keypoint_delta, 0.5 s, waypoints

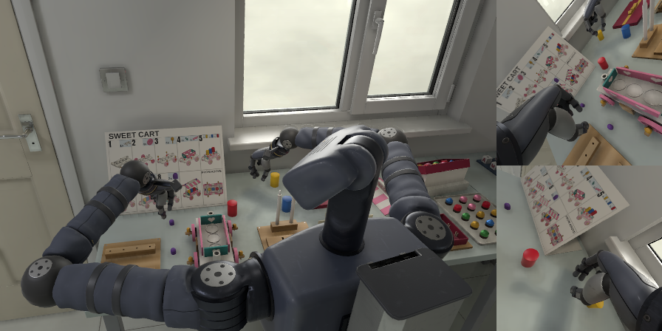R 59 746 1127, -1 100 3, -77 -3 63, 17, tips 15 31 124, 24 63 126, 6 63 125, -10 40 66, -21 39 59. L -230 706 867, 0 100 0, -26 0 -97, 11, tips 15 -28 124, 16 -66 125, 6 -43 74, -10 -41 66, -21 -39 60. Base. Camera 868, 1 53 85, 100 -2 0

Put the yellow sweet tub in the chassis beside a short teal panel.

R500499498503500498496500503t500500500i500500500m500500500r500500500l500500500 L501499497500500505498500497t500500500i500500500m500500500l500500500 B528500479
